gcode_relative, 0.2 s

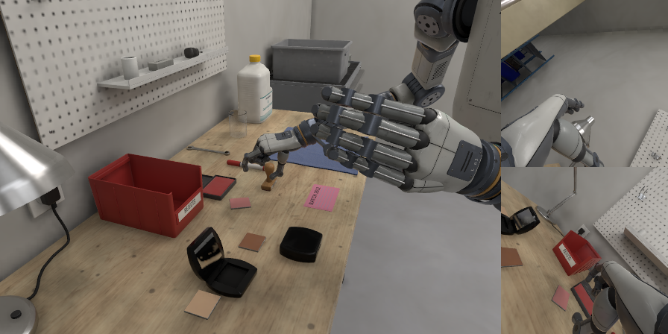R 345 -410 90, 37 -25 -89, 89 -18 42, 40, tips 15 9 116, 15 85 118, 6 43 74, -10 40 66, -22 39 59. L 453 54 411, 58 -80 13, -70 -58 -42, 96, tips 15 12 123, 21 -106 124, 4 -106 125, -13 -107 122, -28 -104 102. Camera 679 344 528, -34 -82 -45, -92 39 -2

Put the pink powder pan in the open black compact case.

T1 G91 G1 X4.7 Y-2.2 Z-5.0 A1.3 B1.8 C0.0 S40.8
